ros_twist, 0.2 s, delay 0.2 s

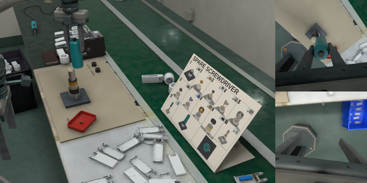R 408 -309 236, 0 0 -100, 0 -100 0, 128. L 627 176 289, 1 0 -100, 92 -39 1, 47. Base. Camera 651 -1083 897, 16 81 -56, 98 -19 0

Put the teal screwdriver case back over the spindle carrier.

right_twist: {linear: {x: 0.002, y: 0.000, z: -0.001}, angular: {x: 0.00, y: 0.00, z: 0.00}}
right_gripper: {position: 0.128}
left_twist: {linear: {x: 0.002, y: 0.007, z: -0.011}, angular: {x: -0.02, y: 0.00, z: 0.04}}
left_gripper: {position: 0.037}
cmd_vel: {linear: {x: 0.000, y: 0.000}, angular: {z: 0.00}}
